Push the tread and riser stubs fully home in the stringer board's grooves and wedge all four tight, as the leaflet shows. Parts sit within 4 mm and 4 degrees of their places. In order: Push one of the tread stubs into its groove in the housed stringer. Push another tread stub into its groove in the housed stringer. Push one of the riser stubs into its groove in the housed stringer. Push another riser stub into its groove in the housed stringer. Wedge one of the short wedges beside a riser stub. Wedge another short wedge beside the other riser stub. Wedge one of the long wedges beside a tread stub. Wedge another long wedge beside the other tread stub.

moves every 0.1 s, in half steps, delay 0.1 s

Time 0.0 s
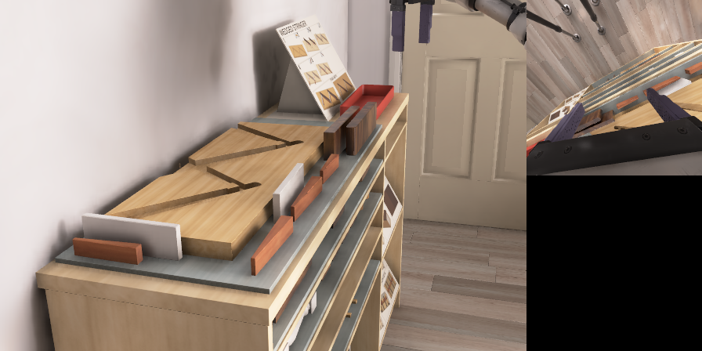C520 R570548565500600500441500419110e607521641

hold
B501501501
B502505503
B504511506
B507517509
B509522512
B511526515
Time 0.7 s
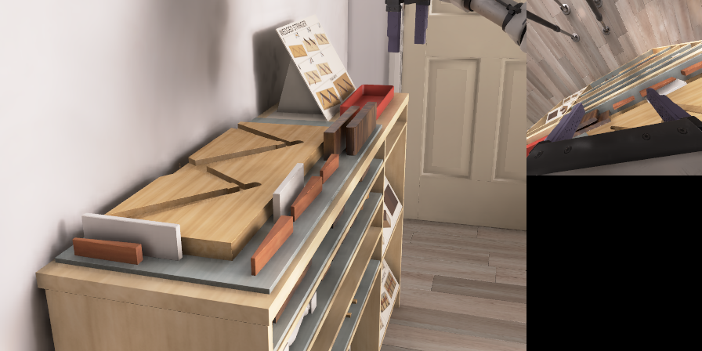C520 R565548560499600500443500418110e599521635

B512530517
B514534520
B515538521
B517541523
B517543524
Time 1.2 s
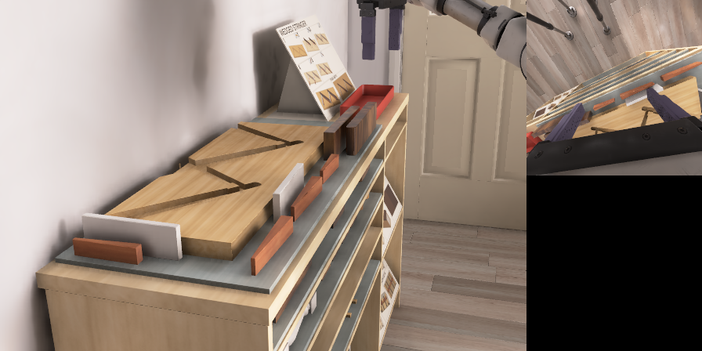C520 R548548540499600500448500414110e576521617

B517544525
B518545525
B518545525
B518544525
B517542524
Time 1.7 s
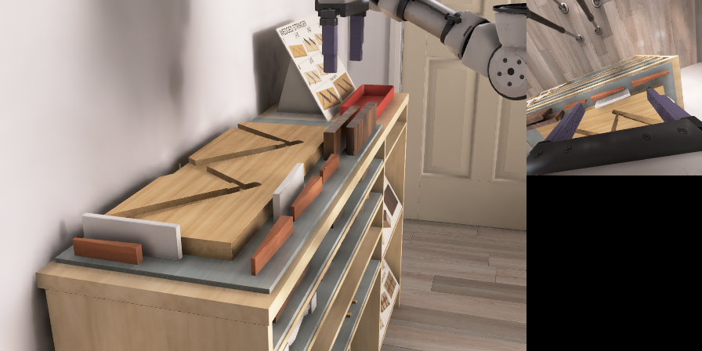C520 R527548512499600500456500410110e548521591

B516540523
B514537521
B513534519
B512530517
B511526515
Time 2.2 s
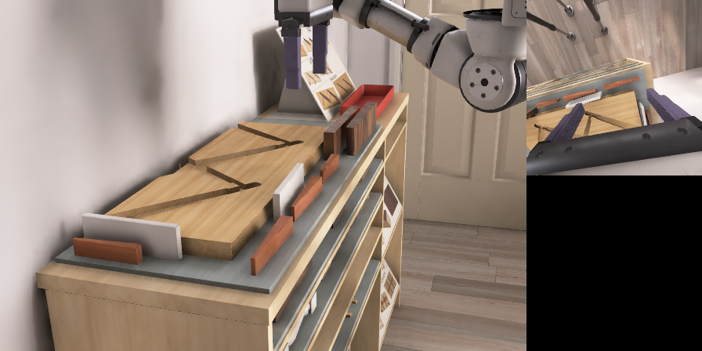C520 R512548486499600500463500407110e528521568

B509521512
B507515509
B504510506
hold
hold
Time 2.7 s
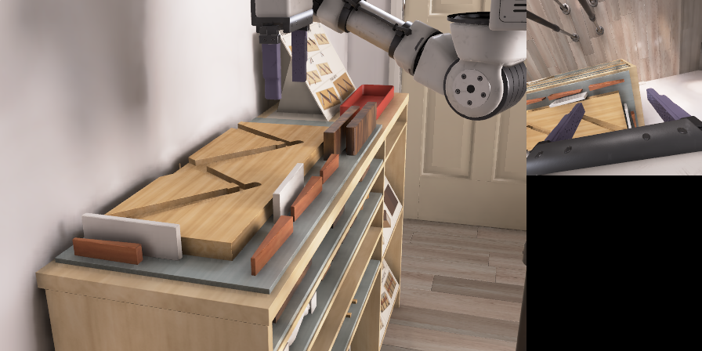C520 R506548475499600500467500406110e520521558

hold
hold
hold
hold
hold
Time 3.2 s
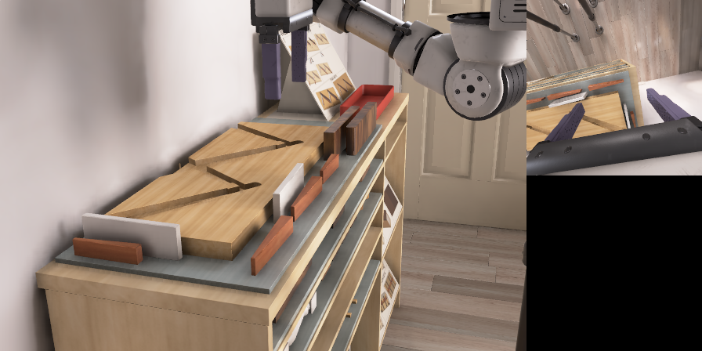C520 R506548475499600500467500406110e520521559

R504506512500504500500
R506512529500510500460
R513524561500520500460
R518534589500528500460e572512585
R523538609500534500500e604506600
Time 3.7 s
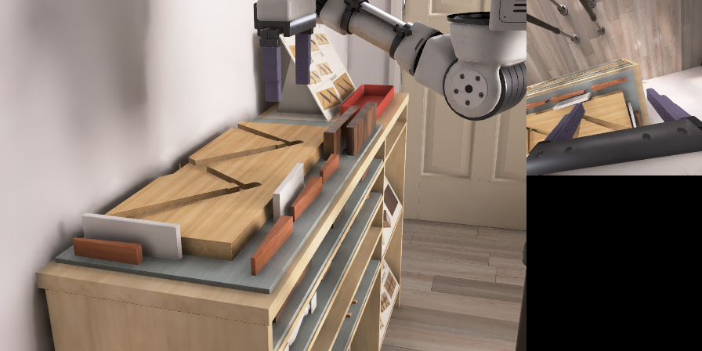C520 R508551484499600500457500410110e528524570

R528540617500538500500e611518595
R530540621501540498460e629516591
R527542622501540498460e638516578
R527542622500540500500e646518564
R527542622500540500500e650514547
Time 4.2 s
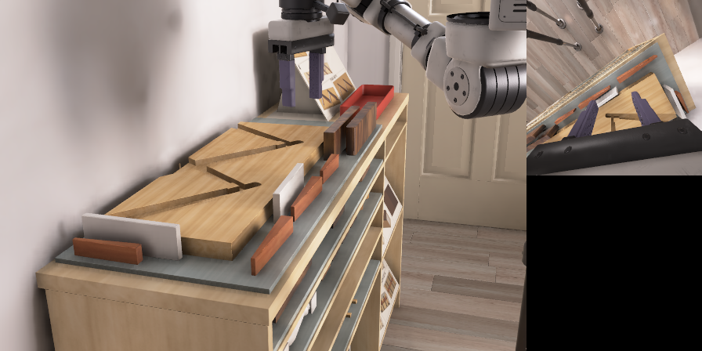C520 R515562515499600500429500430045e563528592

R526540623501540498500e645518534
R527540622501538498500e645508516
R527542622500538500500e636512505
R527542622500540500500e618526500
R525542620500540500500e600540497
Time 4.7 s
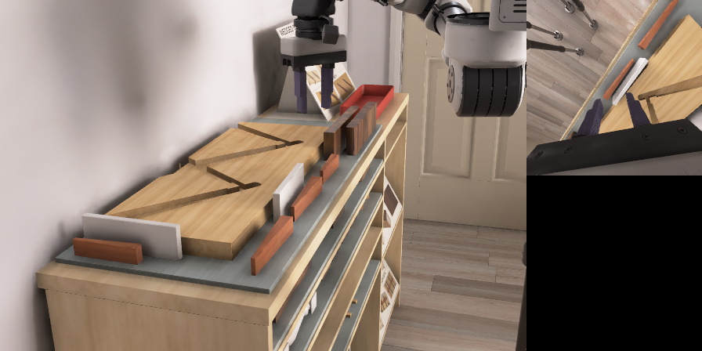C520 R522573547500600500409500459041e599533596

R524542622501540498500
R526542623503540500500
R526542623502540501500
R524542622502540501500
R524542622501540498500
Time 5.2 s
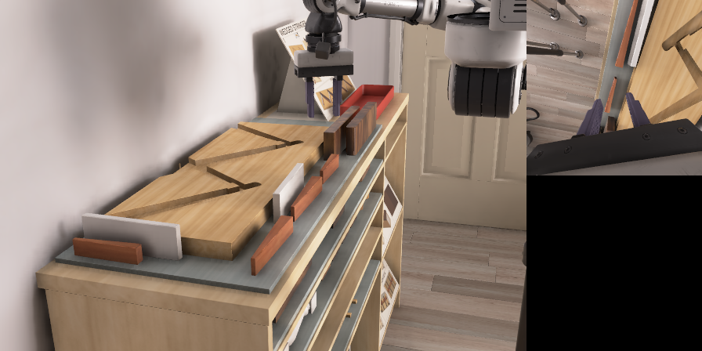C520 R529584579500600499400500494041e619543593

R524544622501540498500
R523544621501538498500
R521542610502534501500
R518538593502530501500
R511528564503522500500
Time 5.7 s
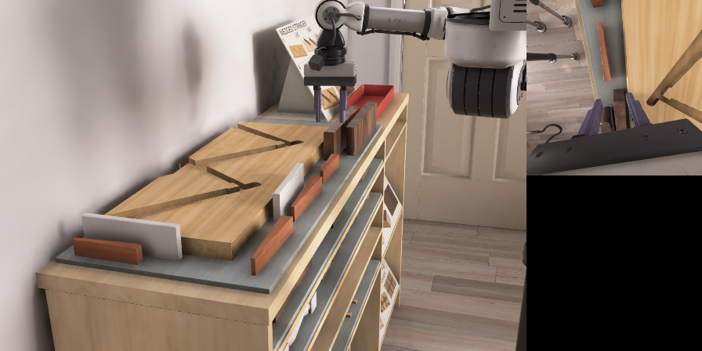C520 R536595609500600499404500528041e624549592

R505518538501512498500
R500510514
hold
R497500500
hold
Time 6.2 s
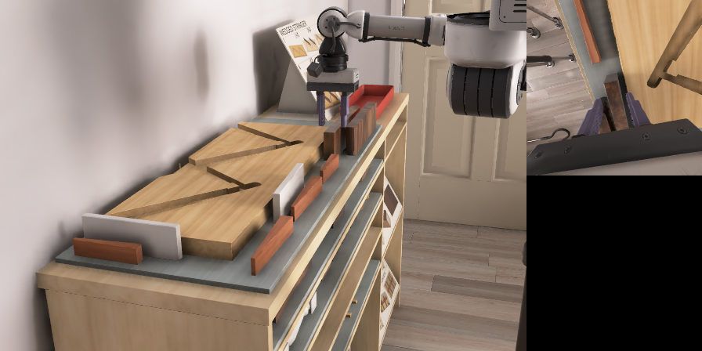C520 R537599616500600500406500535041e624550592

R499504502
R500530503502500501500
R502554504
R500552503
R500532500
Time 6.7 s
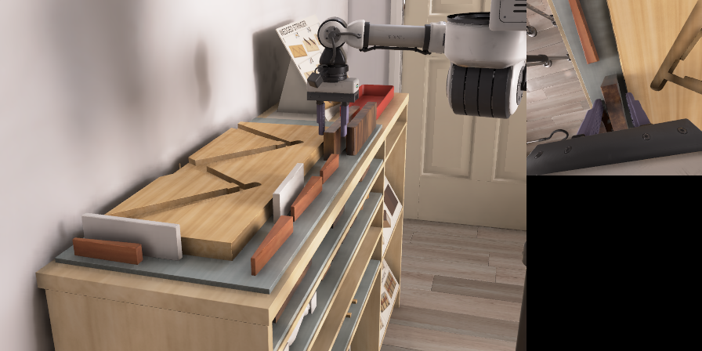C520 R538607617500600500406500535041e624554592

R500514500
R500506500
hold
hold
R500500500500500500460
R500500500500500500460
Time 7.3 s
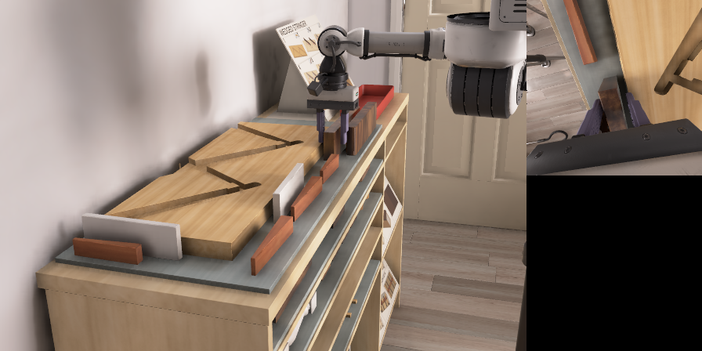C520 R537609617500600500406500535041e624555592

R500500500500500500460
R500500500500500500464
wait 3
R497500500
R494500501500498500500
R490498503500496500500
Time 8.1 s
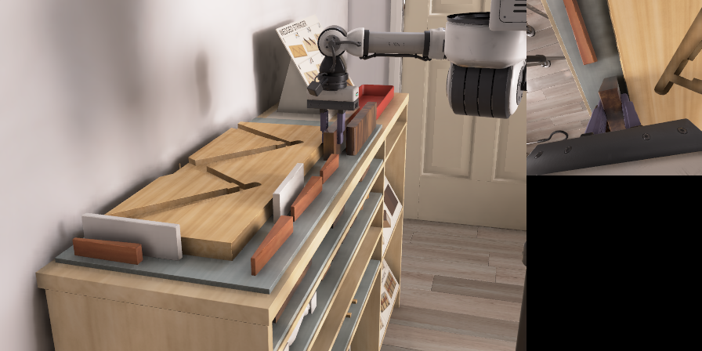C520 R537609617500600500407500536025e624555592

R489498505
R490498503500496500500
R493500503502496501510
R497500500502498501509
hold
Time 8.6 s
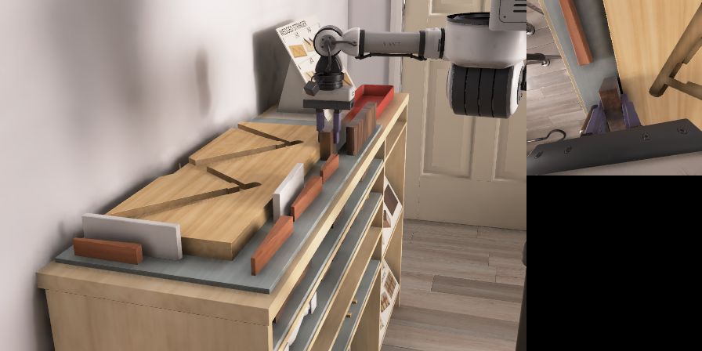C520 R535609618500600501406500533025e622555593

hold
hold
hold
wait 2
R504500515
R510500531
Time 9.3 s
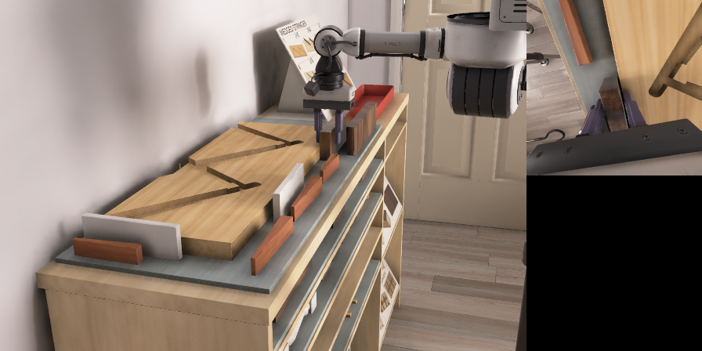C520 R535609618500600501406499533034e622555593

R518500554
R525500572
R529502581
R526502577
R521502561
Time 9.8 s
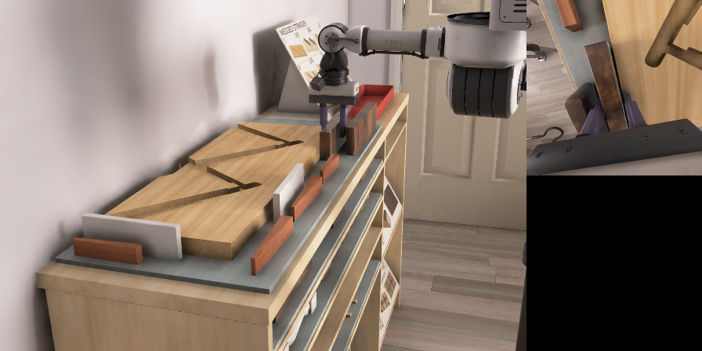C520 R541609634499600500406499533034e622555593

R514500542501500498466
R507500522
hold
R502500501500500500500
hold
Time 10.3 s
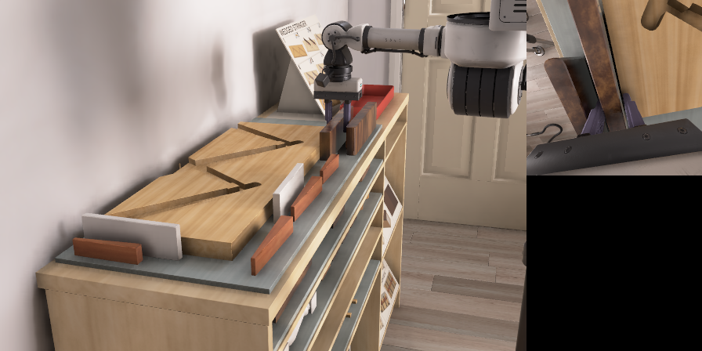C520 R543609642500600501406500533025e620554594

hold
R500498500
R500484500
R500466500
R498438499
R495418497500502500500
